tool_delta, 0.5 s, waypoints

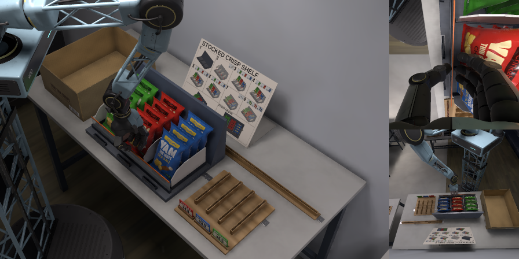R -236 1380 1258, 8 99 8, 72 -11 68, 11, tips 0 -18 176, 30 15 178, 0 16 178, -30 15 178. Base. Camera 1472, 0 72 70, 100 0 0

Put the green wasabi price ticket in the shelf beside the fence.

R322503459501500500509t500496500i500505500m500505500r500505500 B500500500
